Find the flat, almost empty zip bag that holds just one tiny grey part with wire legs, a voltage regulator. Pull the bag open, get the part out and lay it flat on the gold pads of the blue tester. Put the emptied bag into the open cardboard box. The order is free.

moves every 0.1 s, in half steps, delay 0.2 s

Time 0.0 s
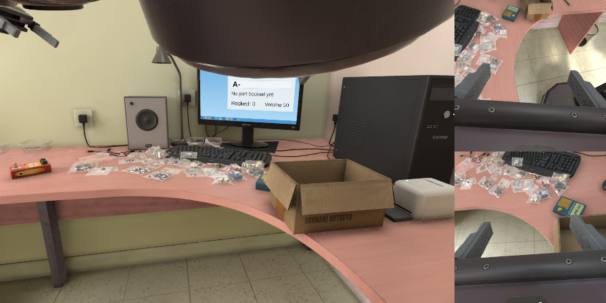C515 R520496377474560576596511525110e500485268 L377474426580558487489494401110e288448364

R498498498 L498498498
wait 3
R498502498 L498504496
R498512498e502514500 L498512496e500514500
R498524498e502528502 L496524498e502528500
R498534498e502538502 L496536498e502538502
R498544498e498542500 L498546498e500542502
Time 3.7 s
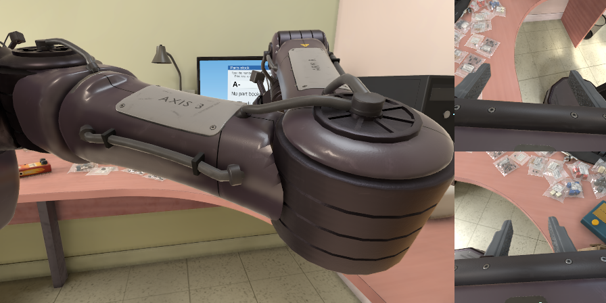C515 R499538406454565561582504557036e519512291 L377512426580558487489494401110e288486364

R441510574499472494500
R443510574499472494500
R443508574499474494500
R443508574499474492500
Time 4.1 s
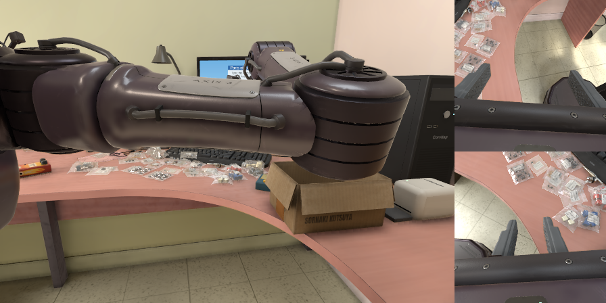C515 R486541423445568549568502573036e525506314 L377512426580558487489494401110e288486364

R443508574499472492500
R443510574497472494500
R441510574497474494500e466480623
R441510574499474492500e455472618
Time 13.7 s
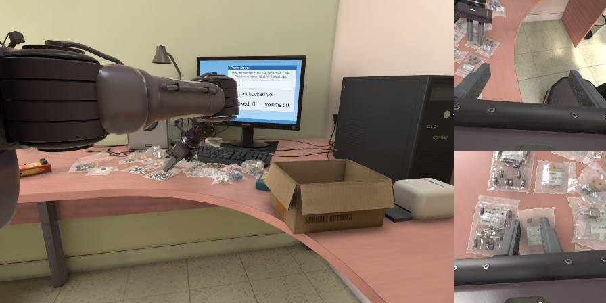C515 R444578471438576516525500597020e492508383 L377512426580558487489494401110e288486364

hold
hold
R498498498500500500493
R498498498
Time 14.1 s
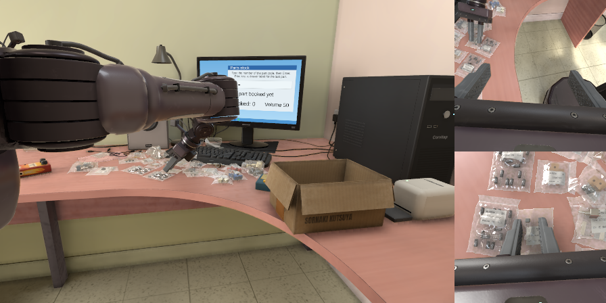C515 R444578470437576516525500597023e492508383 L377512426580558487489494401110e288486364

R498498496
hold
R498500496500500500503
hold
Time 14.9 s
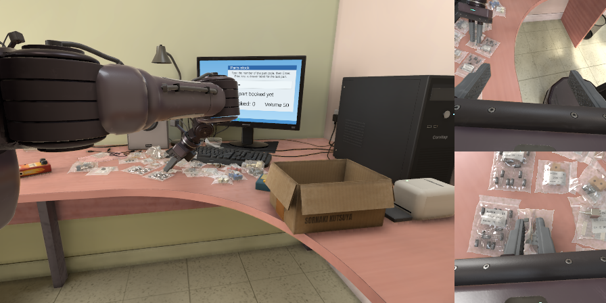C515 R444578470437576516525500597018e492508383 L377512426580558487488494401110e288486364

hold
hold
hold
hold
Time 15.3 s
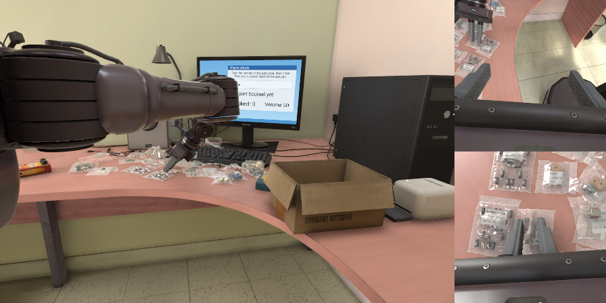C515 R444578470437576516525500597018e492508383 L377512426580558487489494401110e288486364

hold
hold
hold
hold
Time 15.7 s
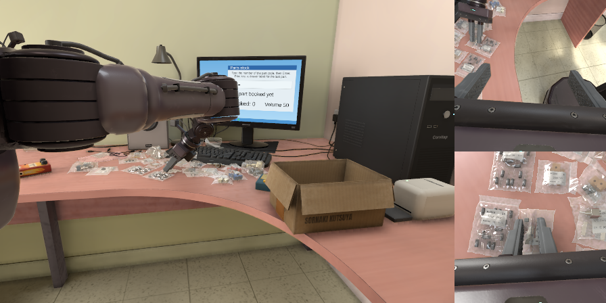C515 R444578470437576516525500597018e492508383 L377512426580558487489494401110e288486364

hold
hold
hold
hold
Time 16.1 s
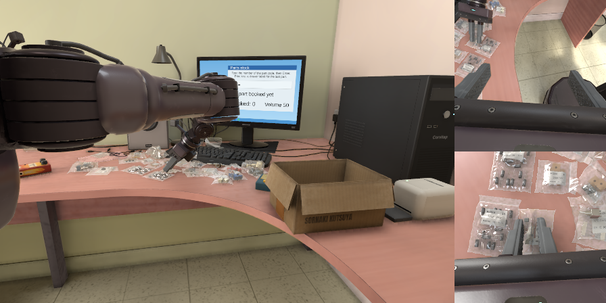C515 R444578470437576516525500597018e492508383 L377512426580558487489494401110e288486364

hold
hold
hold
hold
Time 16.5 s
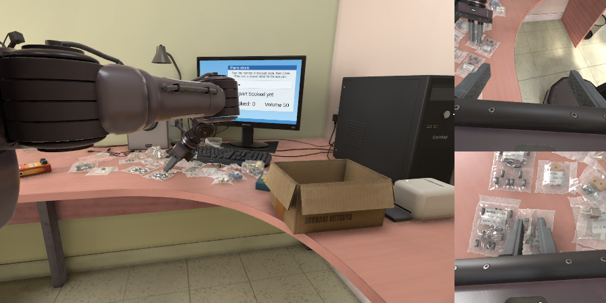C515 R444578470437576516525500597018e492508383 L377512426580558487489494401110e288486364

hold
hold
hold
hold
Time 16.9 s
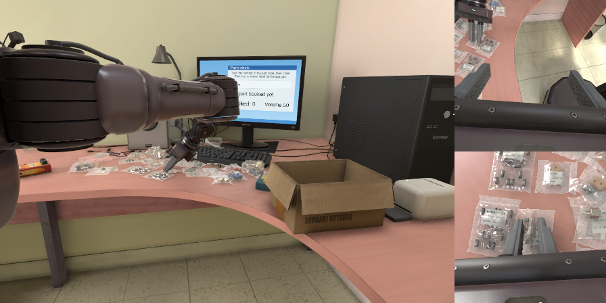C515 R444578470437576516525500597018e492508383 L377512426580558487489494401110e288486364

hold
hold
hold
hold
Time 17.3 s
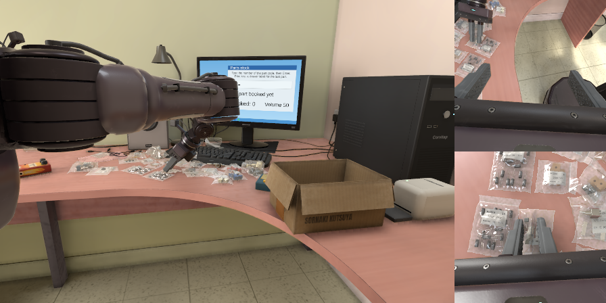C515 R444578470437576516525500597018e492508383 L377512426580558487489494401110e288486364

hold
hold
hold
hold
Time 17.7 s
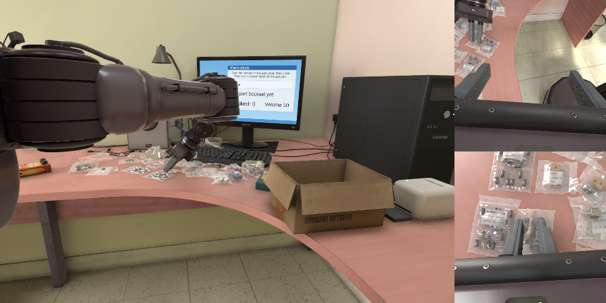C515 R444578470437576516525500597018e492508383 L377512426580558487489494401110e288486364

hold
hold
R500498498500500498510
hold
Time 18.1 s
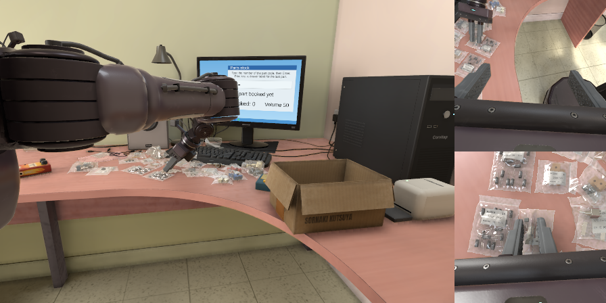C515 R444578470437576516525500597018e492508383 L377512426580558487489494401110e288486364

hold
R498498498
hold
hold
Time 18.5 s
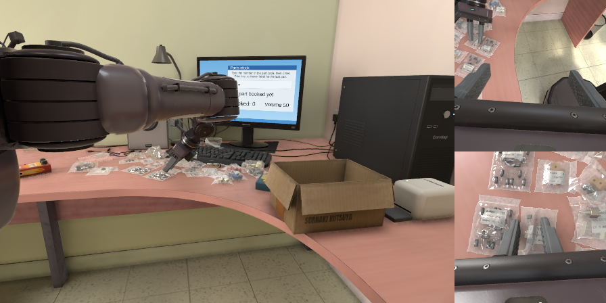C515 R444578470438577516525500597028e492508383 L377512426580558487488494401110e288486364

hold
R498498500
hold
R500496498
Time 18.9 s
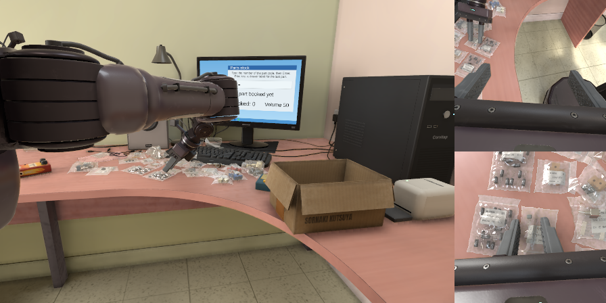C515 R444578471438577516525500597028e492508384 L377512426580558487489494401110e288486364

R507492495499500492484
R519488494494500479500
R523490495491500469472
R519494496492500465500
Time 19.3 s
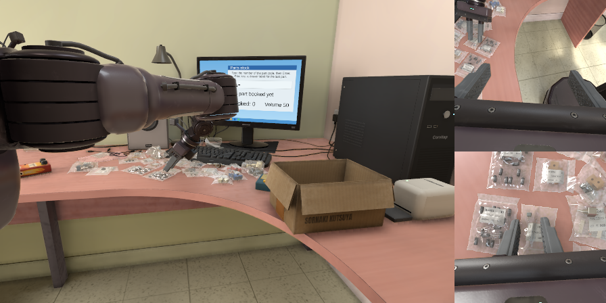C515 R446577470444581514525500597028e490505385 L377512426580558487489494401110e288486364

R515500496490500465500
R515502496490500465500
R513502495492500465500
R515502494492500465500e425478524
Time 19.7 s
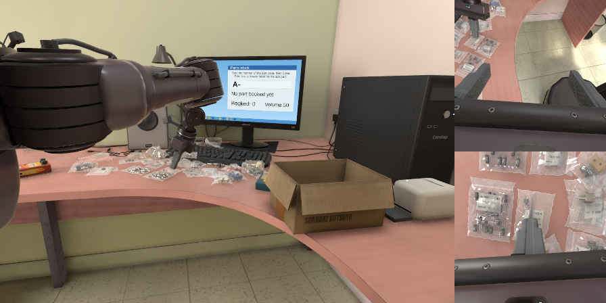C515 R450577470471595507525500597000e480498390 L377512426580558487489494401110e288486364

R515500494490500465500e413486526
R515498496492500463500e405502524
R509500495493500471500e420506517
R503498494e453506507
